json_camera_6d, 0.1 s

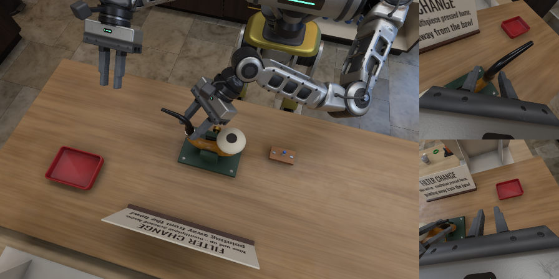R -225 -132 564, -20 92 35, -96 -25 10, 22. L -51 -29 627, -63 63 46, -53 -78 35, 42. Camera 679, 1 -41 -91
{"right": {"position": [-0.225, -0.132, 0.564], "rotation": [-0.183, 0.311, -0.933, -0.962, -0.253, 0.105], "gripper": 0.022}, "left": {"position": [-0.051, -0.029, 0.627], "rotation": [-0.575, 0.022, -0.818, -0.526, -0.775, 0.349], "gripper": 0.042}}

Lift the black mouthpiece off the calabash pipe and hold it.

{"right": {"position": [-0.224, -0.132, 0.564], "rotation": [-0.183, 0.311, -0.933, -0.962, -0.253, 0.105], "gripper": 0.022}, "left": {"position": [-0.051, -0.029, 0.627], "rotation": [-0.574, 0.022, -0.819, -0.527, -0.775, 0.349], "gripper": 0.042}}
